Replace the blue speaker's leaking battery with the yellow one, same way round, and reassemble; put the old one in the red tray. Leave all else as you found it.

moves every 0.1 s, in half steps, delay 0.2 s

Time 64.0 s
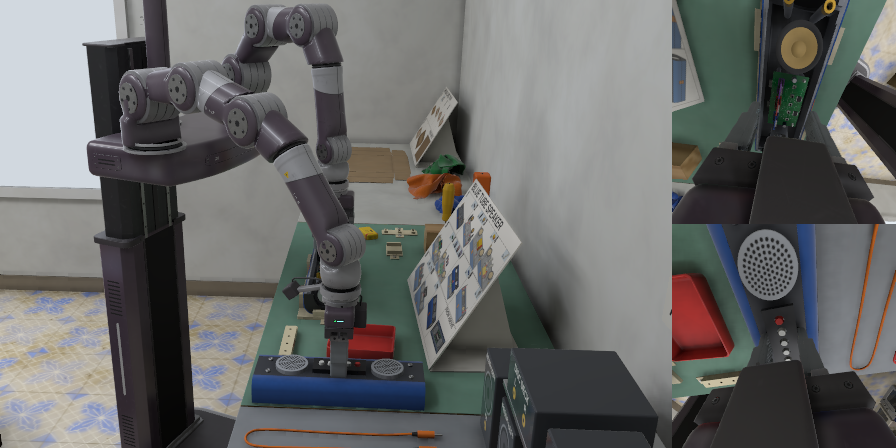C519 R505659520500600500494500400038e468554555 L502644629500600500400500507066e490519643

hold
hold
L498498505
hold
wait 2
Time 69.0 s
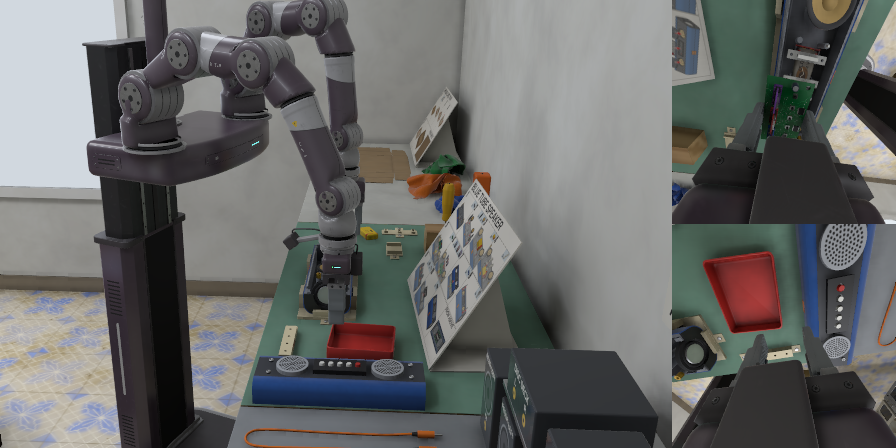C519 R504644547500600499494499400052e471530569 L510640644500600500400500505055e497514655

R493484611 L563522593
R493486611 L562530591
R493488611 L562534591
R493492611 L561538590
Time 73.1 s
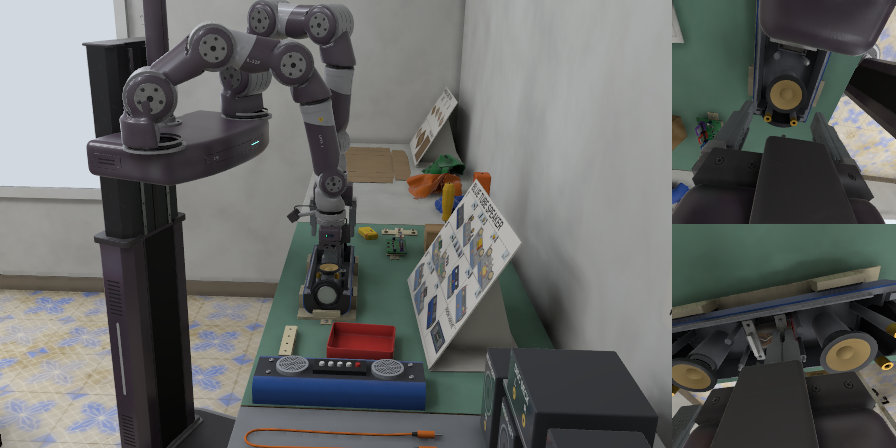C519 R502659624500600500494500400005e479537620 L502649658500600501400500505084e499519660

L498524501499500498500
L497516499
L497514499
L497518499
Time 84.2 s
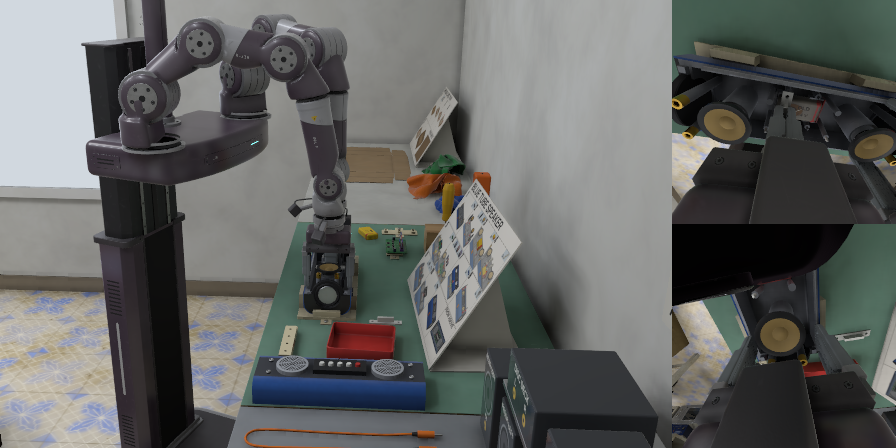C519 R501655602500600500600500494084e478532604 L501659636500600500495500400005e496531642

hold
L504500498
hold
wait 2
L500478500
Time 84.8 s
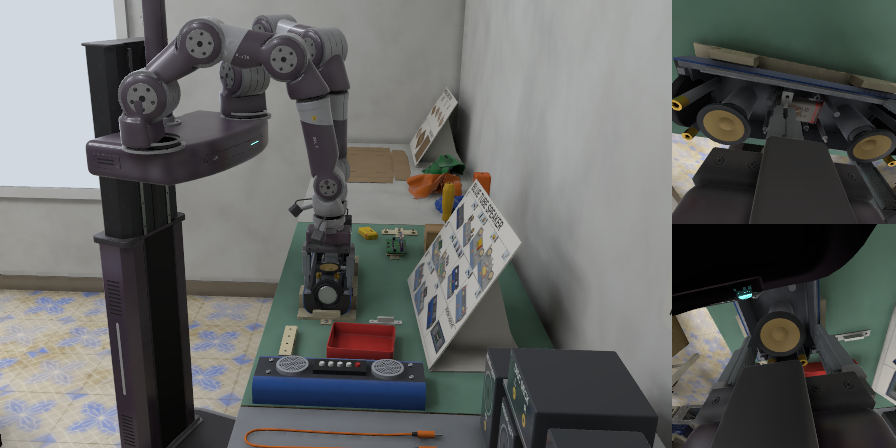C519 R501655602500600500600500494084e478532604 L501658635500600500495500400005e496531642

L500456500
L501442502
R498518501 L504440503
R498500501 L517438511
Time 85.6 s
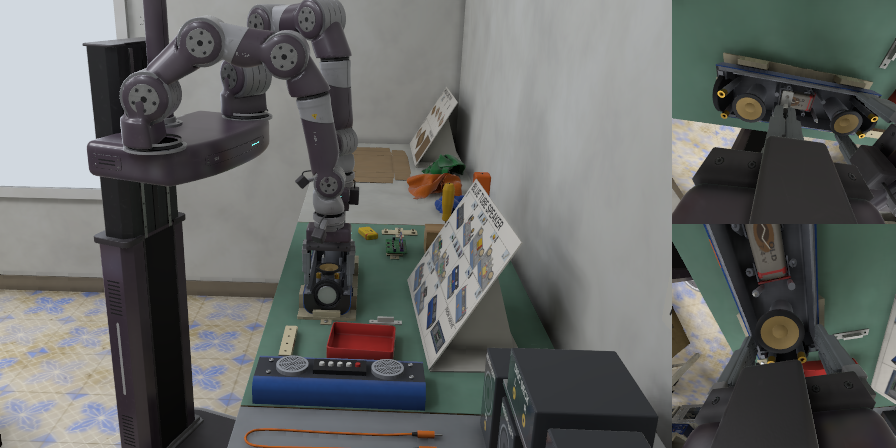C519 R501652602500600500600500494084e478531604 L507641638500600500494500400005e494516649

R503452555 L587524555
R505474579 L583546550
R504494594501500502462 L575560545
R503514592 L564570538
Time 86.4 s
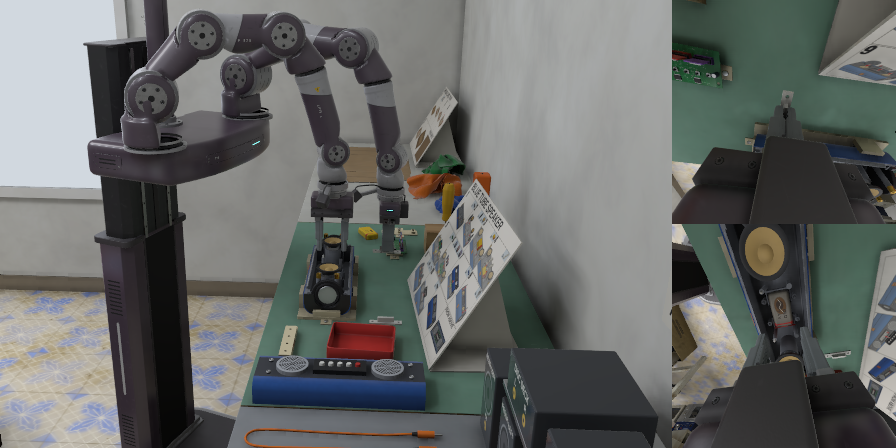C519 R503644627500600499600500494046e474522620 L537658655499600500495500400005e514532665

L497540499
R497500499 L497526499
L496518500
L497510499
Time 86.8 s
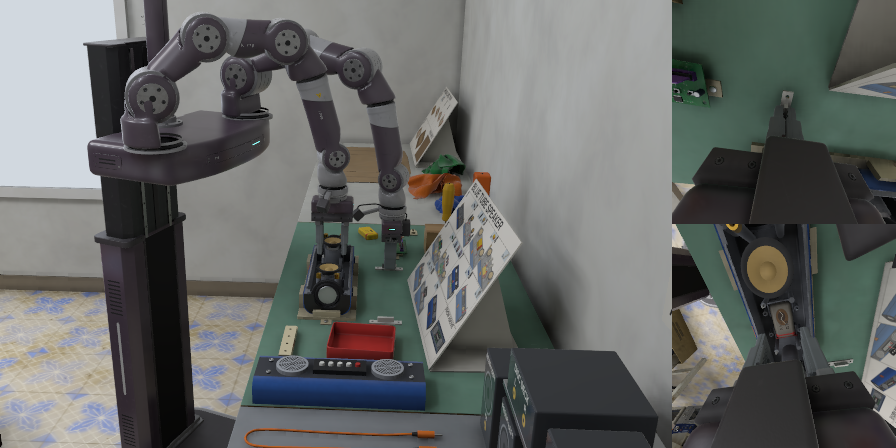C519 R503647630500600500600500494046e475526623 L538668656499600500494500400005e517544665

hold
hold
hold
R497516499
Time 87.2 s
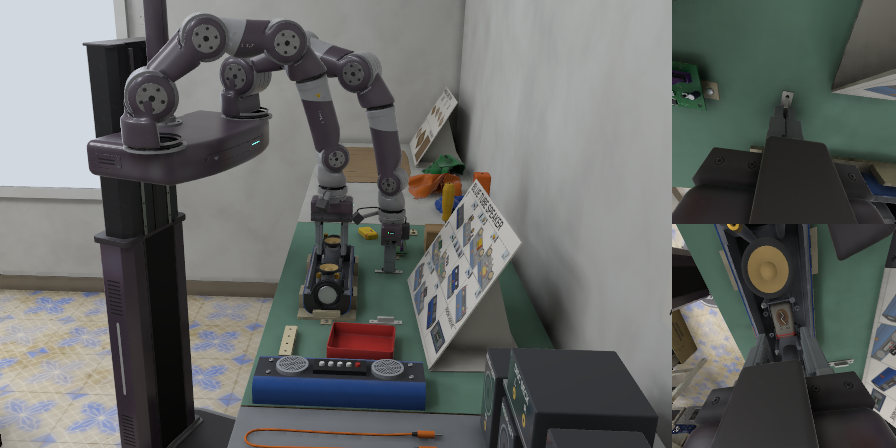C519 R503647630500600500600500494046e475526623 L538670656500600500494500400005e517546665

R497532499
R496546497
R496548497
R496544497
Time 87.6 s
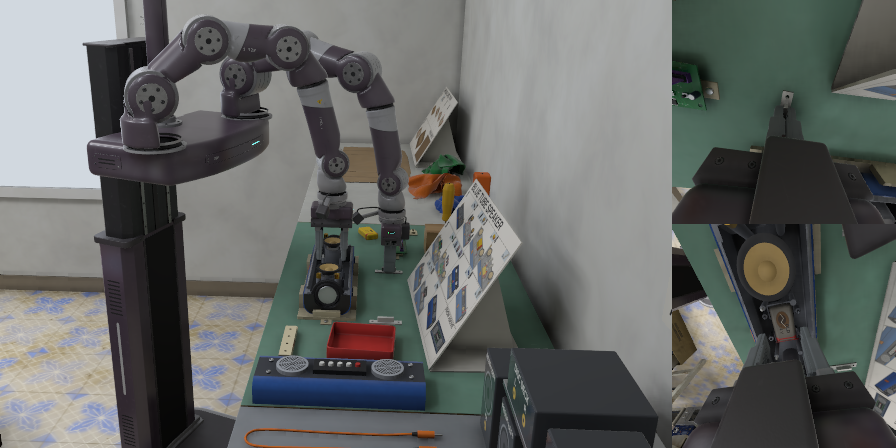C519 R503651630500600500600500494046e476529624 L538670656500600500494500400005e517546665

R497536499
R498528501
R498520501
R500510500
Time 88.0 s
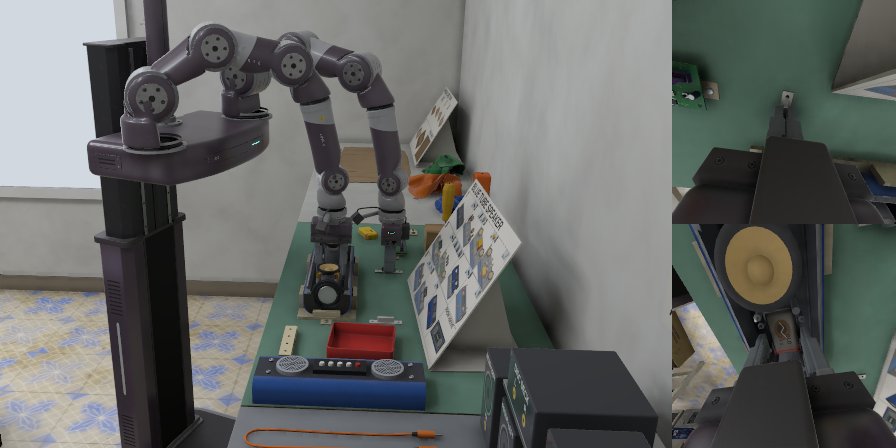C519 R502660629499600500600501494046e478537624 L538670656500600500494500400005e517546665

R497502499
hold
hold
hold
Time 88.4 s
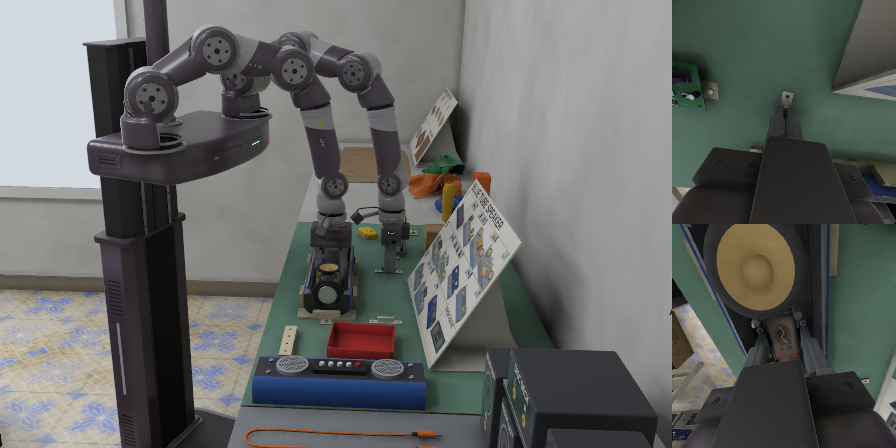C519 R502662630500600500600500494046e479540624 L538670656500600500494500400005e517546665

R499498498500500500460
R499498498500500500460
R499500498500500500460
hold
hold
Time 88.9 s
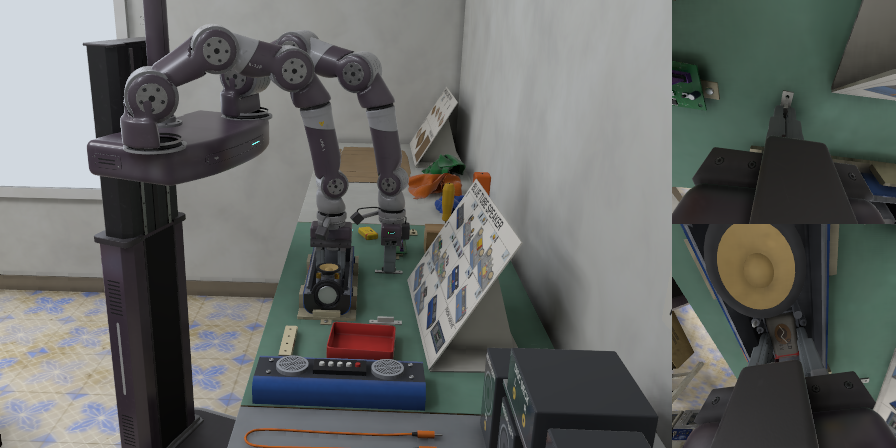C519 R502662630500600500600500494037e479540624 L538670656500600500494500400005e517546665

hold
L499498498
hold
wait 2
L498498501500500500515
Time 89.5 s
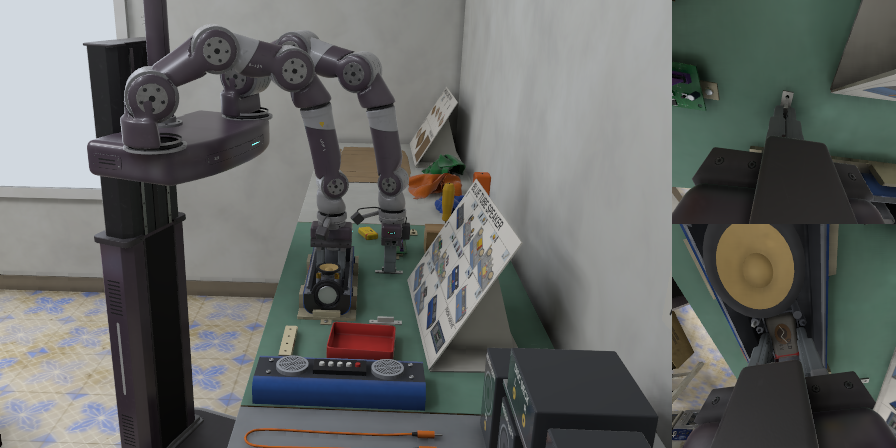C519 R502662629500600500600500494037e479540624 L538670656500600500494500400005e517546665

hold
L497498499
hold
R497498499 L497498499
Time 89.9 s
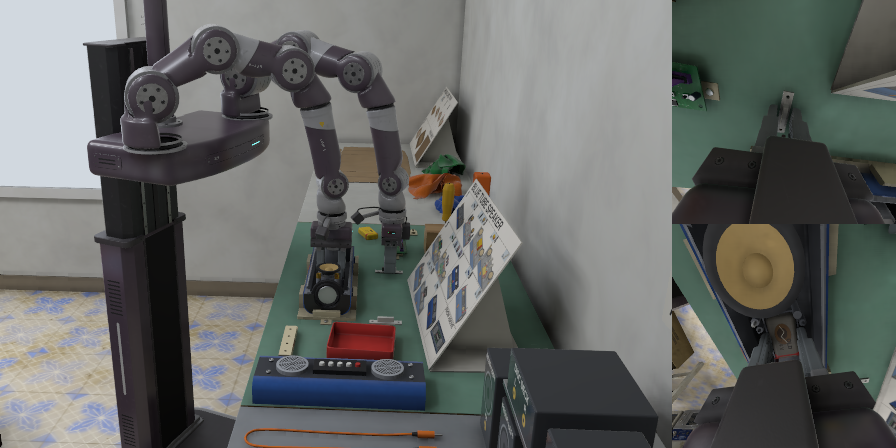C519 R502662629500600500600500494037e479540624 L538670656499600500494500400020e517546665

R497484499 L497484499
R498460501 L496464502
R498440501 L495446512500506500500
R497432499 L493434529500514500500
R497430499 L490438556500528500500
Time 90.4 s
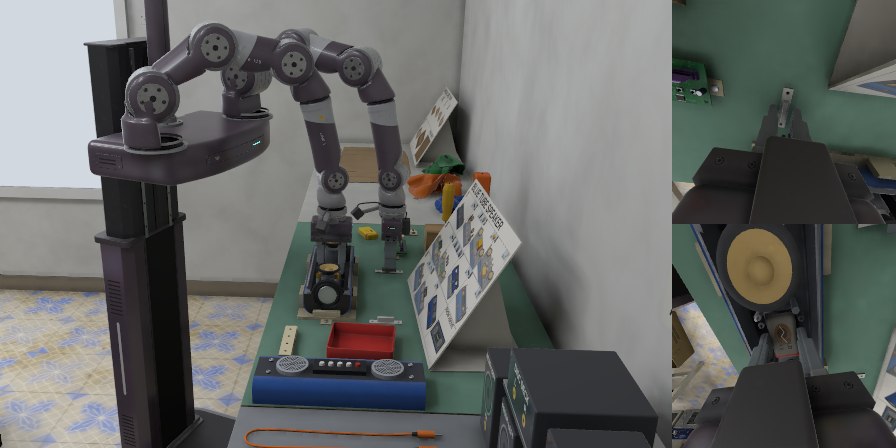C519 R503657630500600500600500494037e478537624 L538666656500600500493500400020e516543665

R499430498 L488452582500540500540
R501434490 L486470599500548500500
R504440475 L485478604503552501500
R509458445 L483482605503554501500
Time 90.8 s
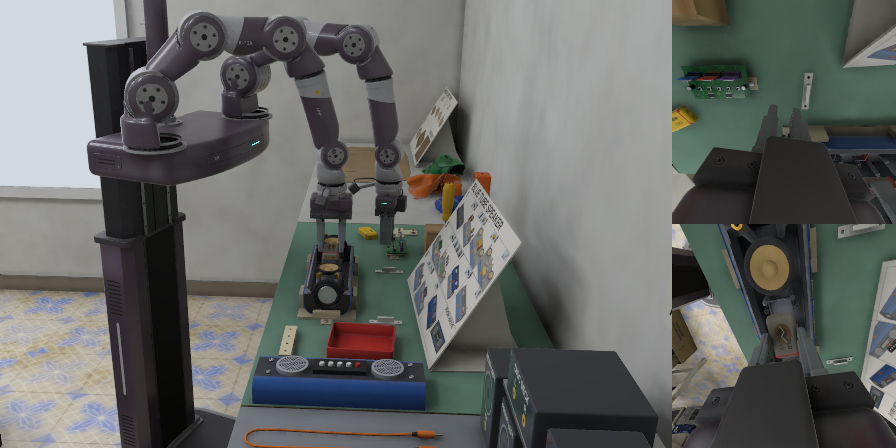C519 R502643629500600500600500494037e474524623 L537654669500600499472499404035e516531673

R516480413500500500500 L485484604503554501500
R519496394 L486484606502554499500
R521500388 L486484606502554499500
R520500386 L486484606501554502500
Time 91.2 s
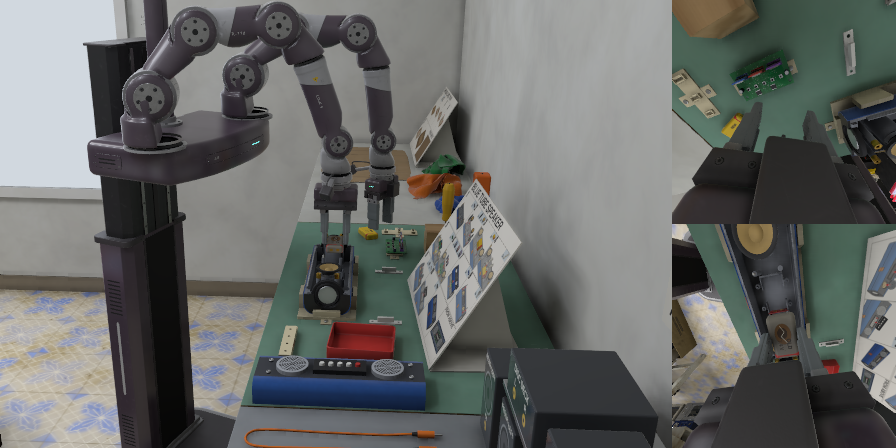C519 R505636616500600501600500494037e473517615 L534651691500600500438500422060e516526690

R521498385 L484486607501554502500
R520502386 L484496600502548499500
R522506387 L487510585502542499500
R522516387 L491524555503528501500
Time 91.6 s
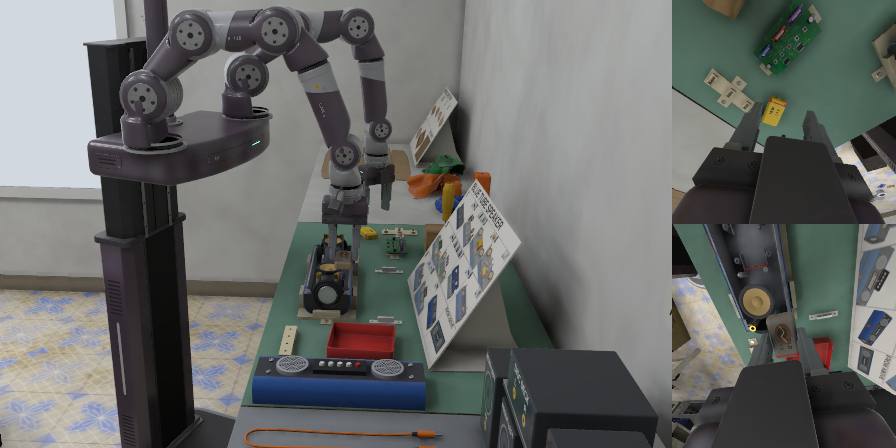C519 R510636593500600501600500494037e474519600 L531648713500600499413499451060e514523707

R521524388 L495532523
R519532394 L496526505
R518538404499500498500
R511542432 L498500501
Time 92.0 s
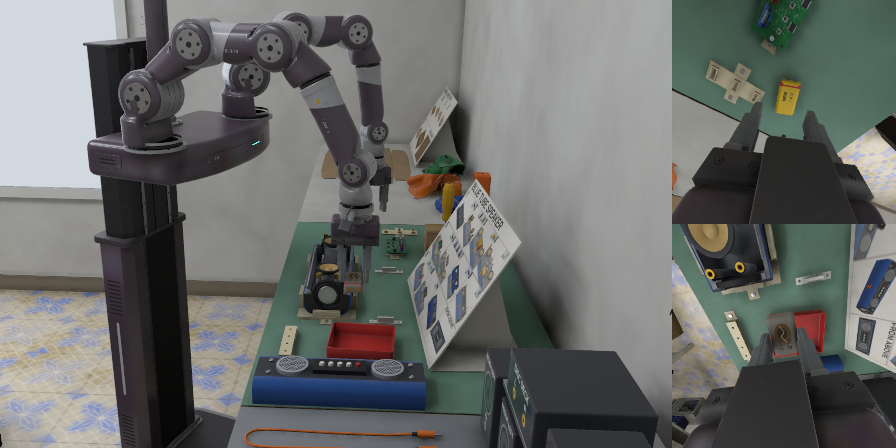C519 R514640570499600501600501494037e476525585 L530654722499600500406499465060e513527717

R504542466
R499528489
R499512498
hold
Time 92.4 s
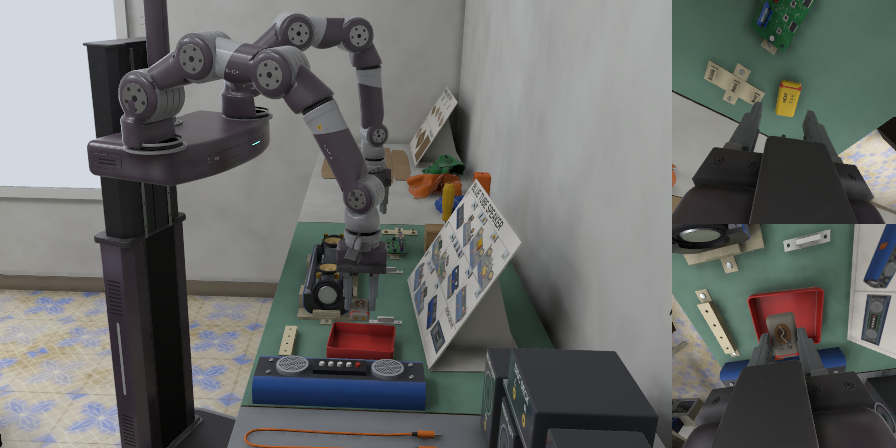C519 R516649559499600501600501494037e477536577 L530654722500600500406500465060e514529717

hold
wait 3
R496498500 L495498498
L493496499
hold
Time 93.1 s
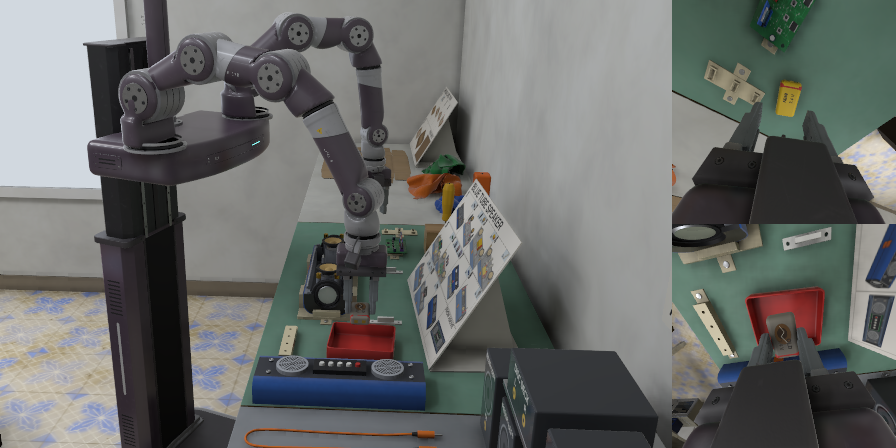C519 R516649559500600500600500494037e477537576 L530654722500600500406500465060e514529717

hold
hold
R496516500 L493520499
R492538502 L488542500
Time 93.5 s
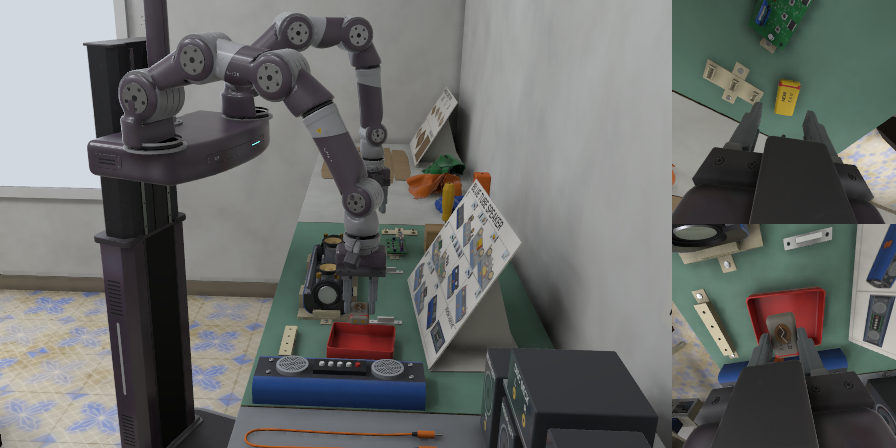C519 R516649559500600500600500494037e477537576 L530654722500600500406500465060e513528717

R492556502 L488556500
R496558500 L494552501499502498500
R497550499 L496542500
R497536499 L496528500
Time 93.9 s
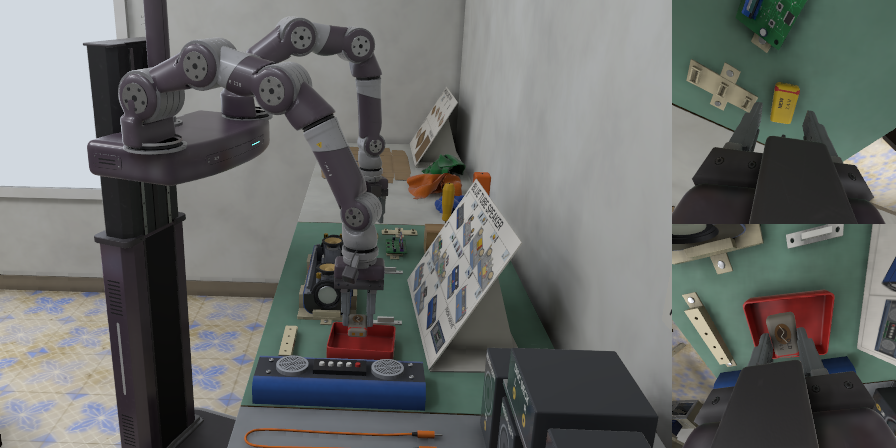C519 R515658559499600500600501494037e478543576 L528663722499600500406499465060e515535718

R496524500 L496514500
R496518500 L497502499
hold
L497498499500500500460
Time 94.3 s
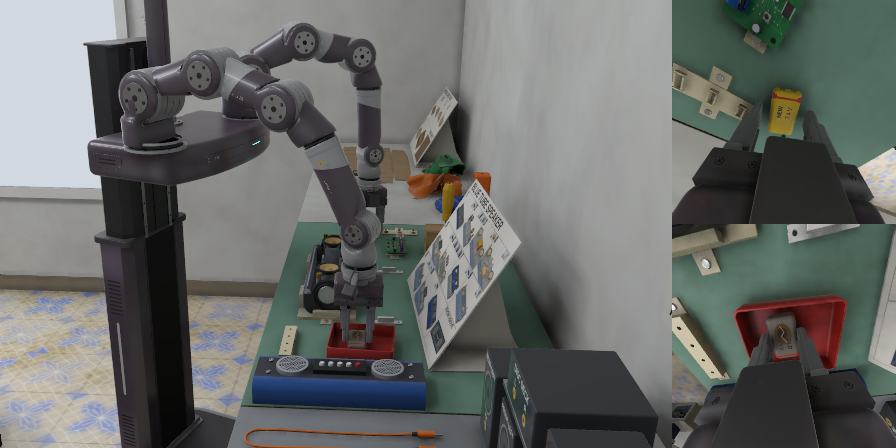C519 R515666559500600500600500494037e478551576 L528669722500600500406500466060e516542719

L499498498500500500460
L499498498500500500460
L499498498500500500490
L499498498502500499490
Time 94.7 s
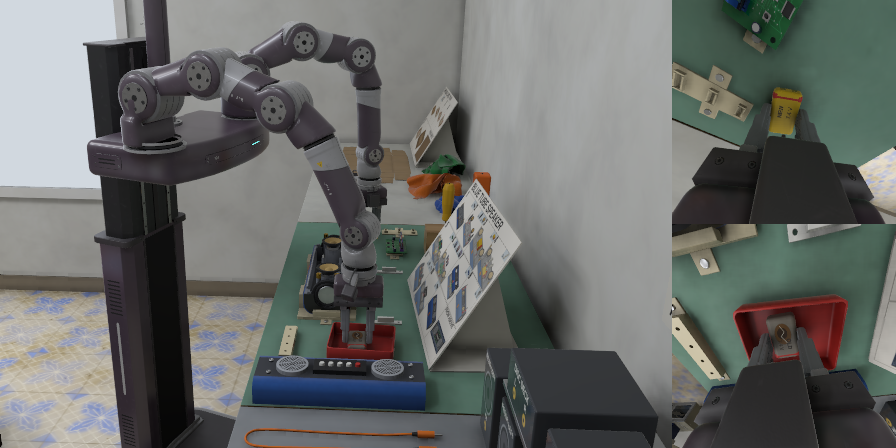C519 R515666559500600500600500494037e478552576 L528669722500600500406500466037e516542719

L499498498502500499490
hold
hold
hold
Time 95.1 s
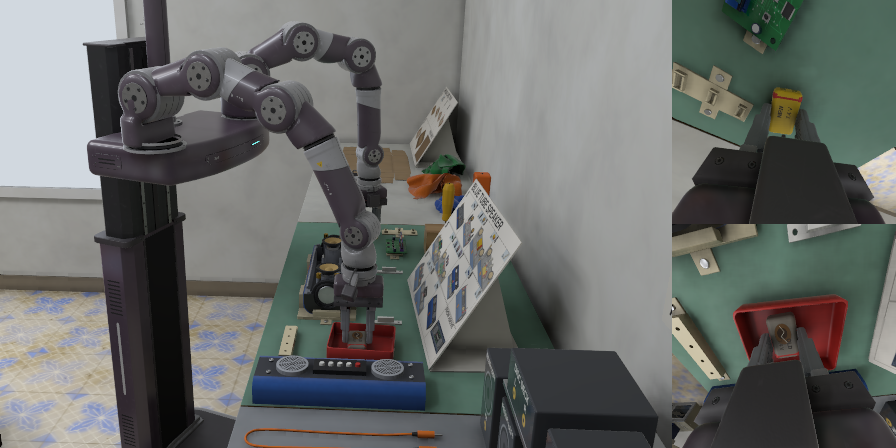C519 R515666559500600500600500494037e478552576 L528669722500600500406500466037e516542718

L497498499
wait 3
R497498499
hold
hold
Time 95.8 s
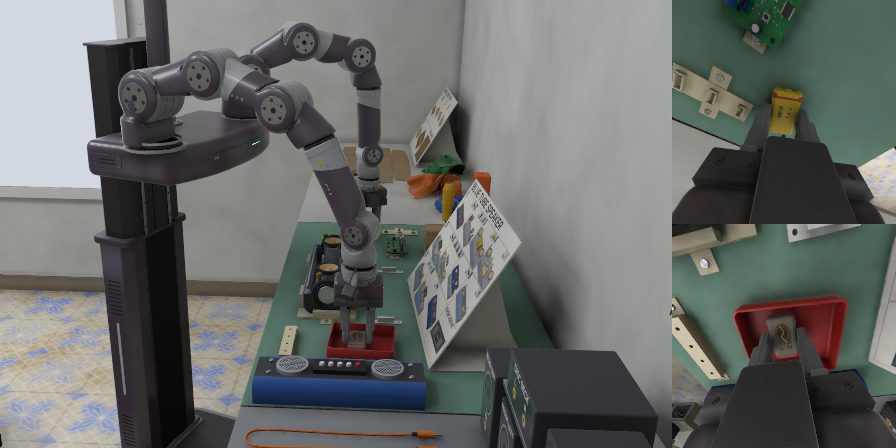C519 R515666559500600500600500494037e478552576 L528669722500600500406500466037e516542718

hold
R497500499500500500510
R497500499500500500509
hold
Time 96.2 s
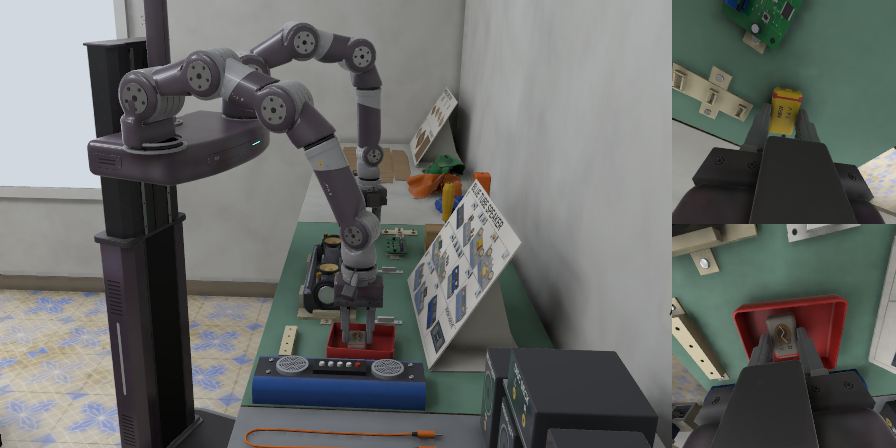C519 R515666559500600500600500494037e478552576 L528669722500600500406500466037e516542718

hold
R498490501 L497490499
R498474501 L497468499
R499458503500504500500 L499444498
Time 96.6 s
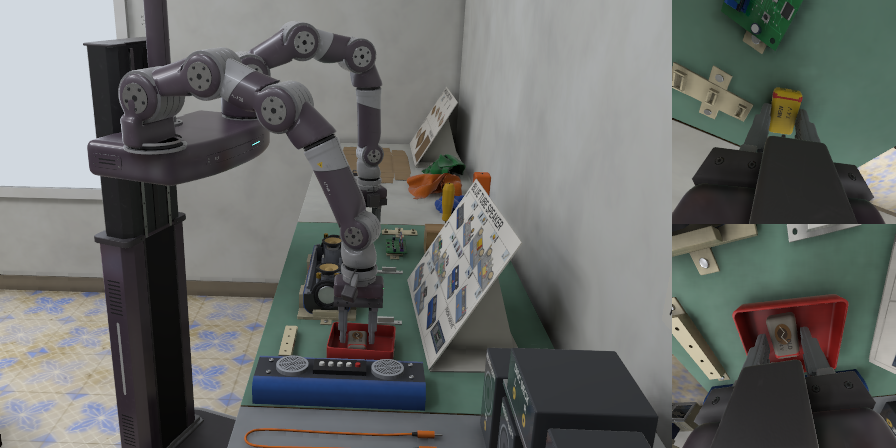C519 R515666559500600500600500494046e478552576 L528669722500600500406500466037e516542718

R502448508500514500500 L497426495
R508452518500530500500 L492424482
R515468528500550500500 L484434454498506501500
R522484536500564500500 L478448427498510501500
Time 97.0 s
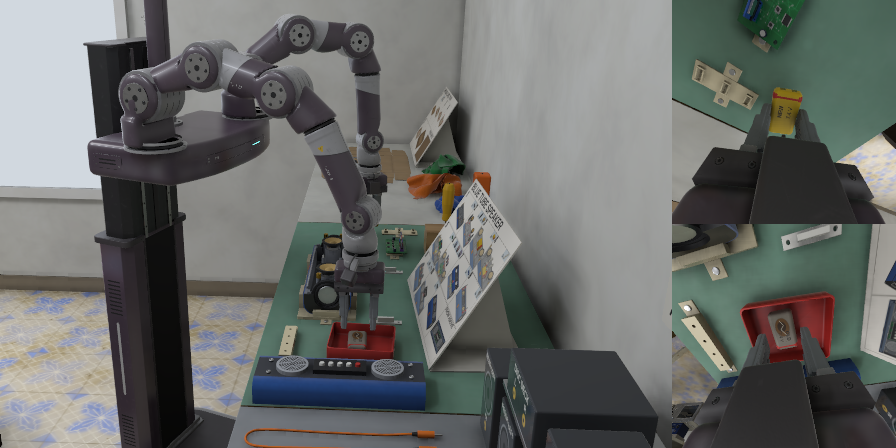C519 R516657560500600500599500487046e478545577 L528657721501600501406501466037e514532717

R524490539502568499500 L473458405498512501500
R522492540502568499500 L469464394498512501500
R522492540500570500500 L465466391498514501500
R523492542500570500500 L467466390500514500500
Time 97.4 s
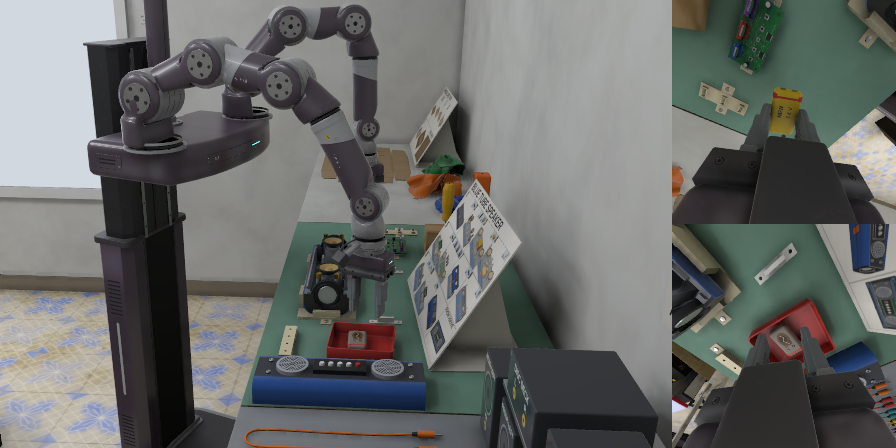C519 R521654568500600500584500446046e480542582 L523647706501600500404501472037e512520707

R523492542500570500500 L468466392498514501500
R522492540502570499476 L470468391498514501500
R523492542502570499500 L470474388498514501500
R522494540500568500500 L469482387498514501500
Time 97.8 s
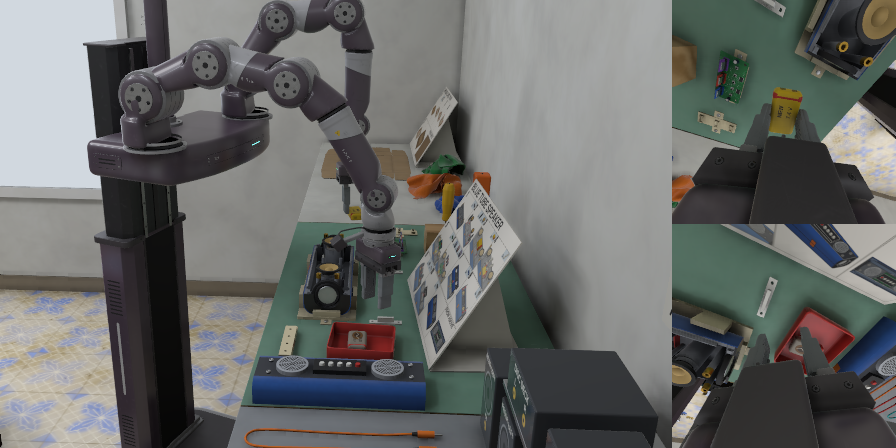C519 R526653577500600499547500412045e482542588 L516640684501600500402501482037e508514688

R518498536500564500500 L471488386499514503500
R514508526502552499500 L470492384499514503500
R507522517502528499500 L470494384498514501500
R502526508 L473494389497514499500
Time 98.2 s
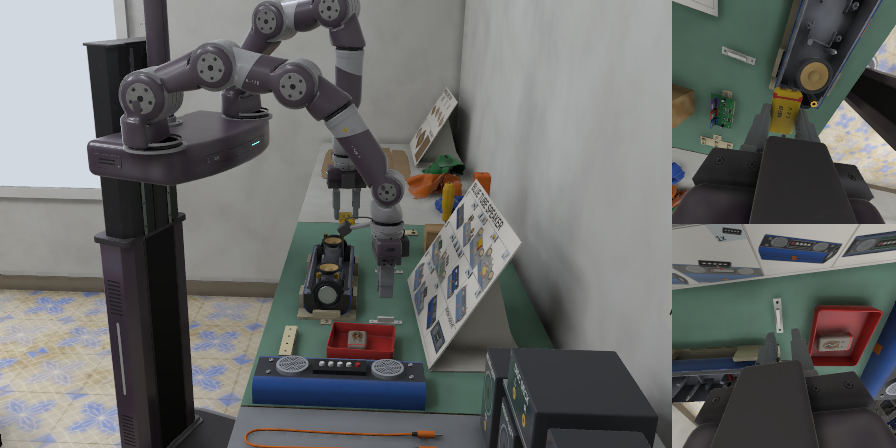C519 R531652585500600499502499400022e484543593 L510638661500600501400500491037e503510668

L478494407498512501500
R498502501 L483496423498510501500
L484500434500508500500
R498498501500500500500 L484524442500506500500
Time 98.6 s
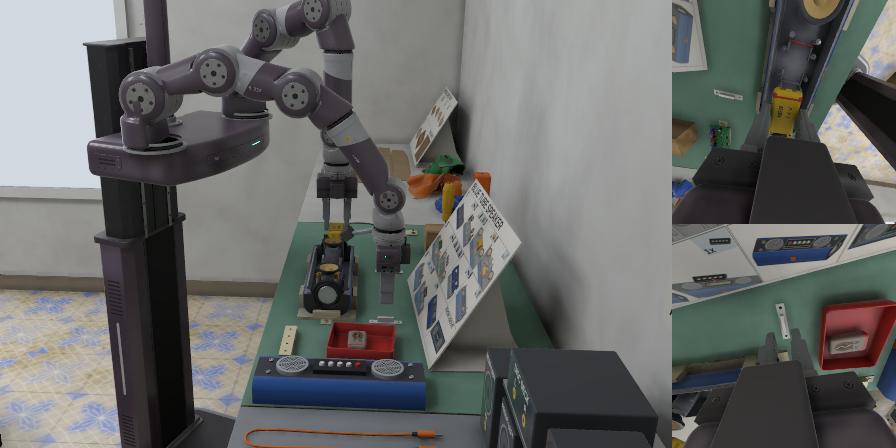C519 R532656586500600500494500400022e485548594 L504638641500600500400500500037e497510650

L487552452500506500500
L493560470
L498548488
L499526498499500498500
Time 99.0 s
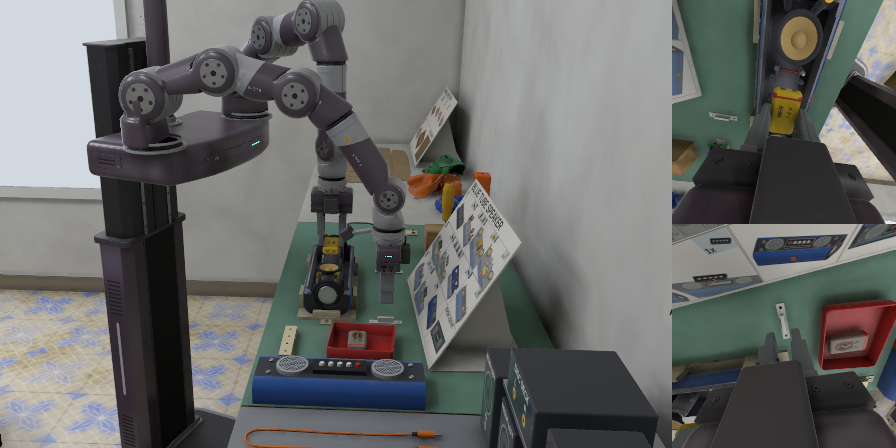C519 R532656586500600500494500400022e485548594 L501645630499600500400499505037e493516641

hold
L497500504
hold
hold
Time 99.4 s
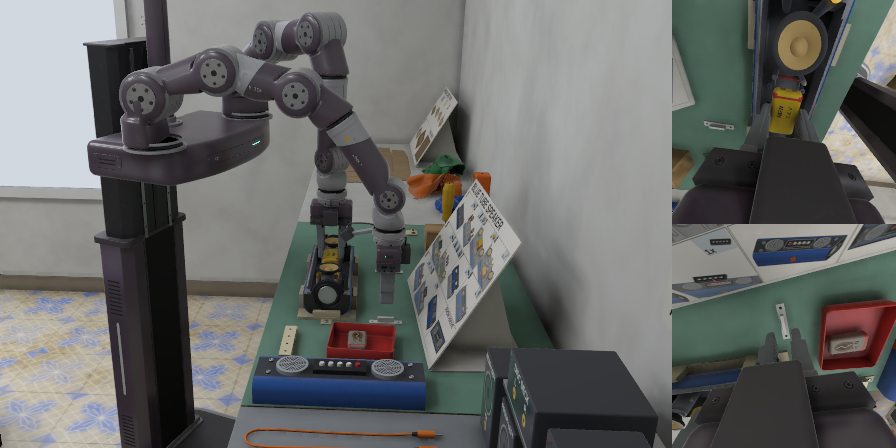C519 R532656586500600500494500400022e485548594 L501650630500600500400500505037e494523638

hold
hold
hold
R499498503
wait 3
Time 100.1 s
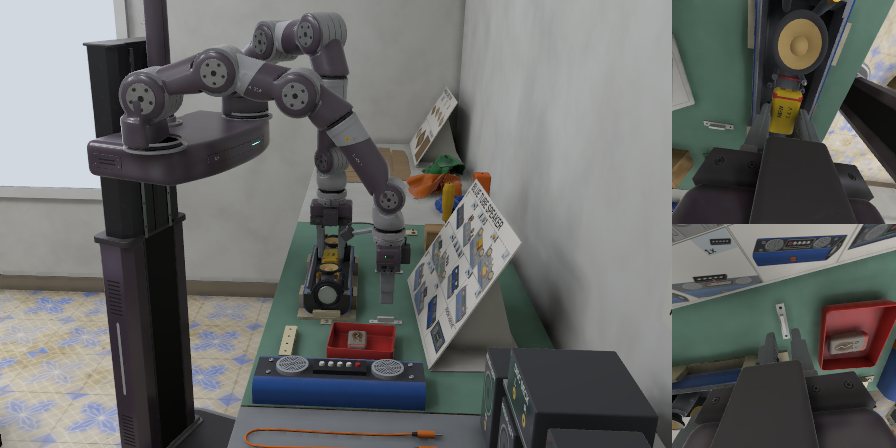C519 R532656586500600500494500400022e485548594 L501650630500600500400500505037e495523638

R496516502 L498520501
R497536504 L499544503
R499548503 L499552503
R500544500 L499544503
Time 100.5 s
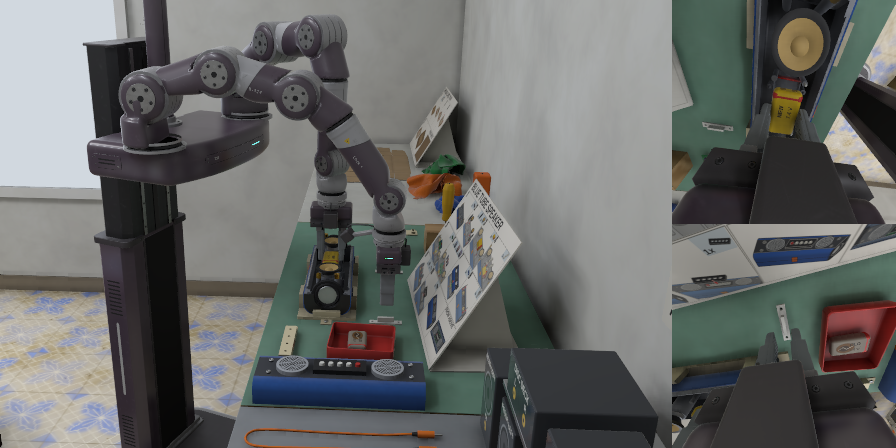C519 R532658586500600500494500400022e485549594 L501653630500600500400500505037e495524637

R498534501 L496532502
R496524502 L498520501
R496512502 L498514501
L498514501
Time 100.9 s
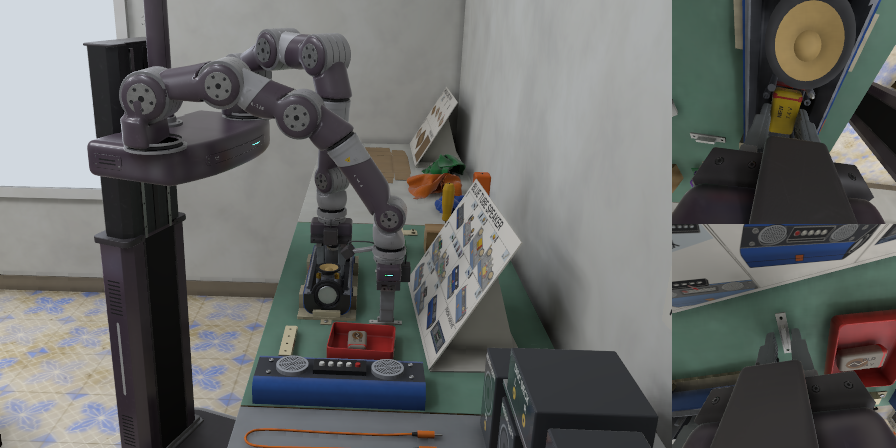C519 R532667586500600500494500400022e485558595 L501662630500600500400500505037e497534636

L498510501
hold
hold
R498498501500500500478
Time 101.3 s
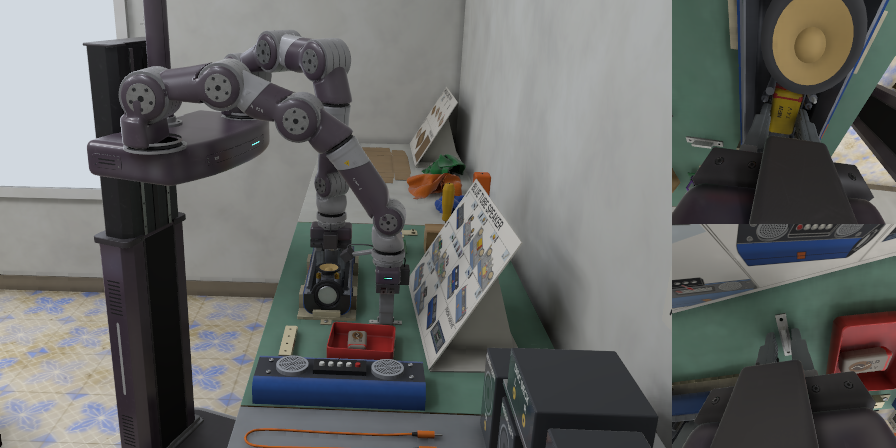C519 R532668586500600500494500400022e485560595 L501664630500600500400500505037e497536635

hold
hold
hold
hold
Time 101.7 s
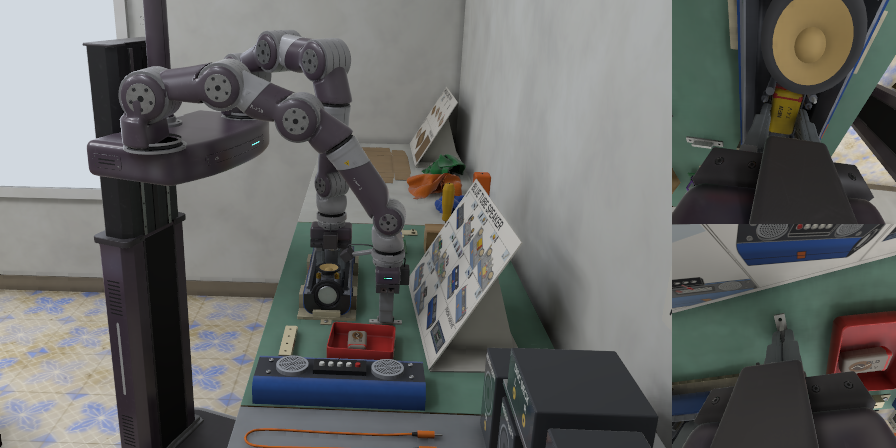C519 R532668586500600500494500400005e485560595 L501664630500600500400500505037e497536635

hold
L498498501
hold
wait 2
L498498501500500500510
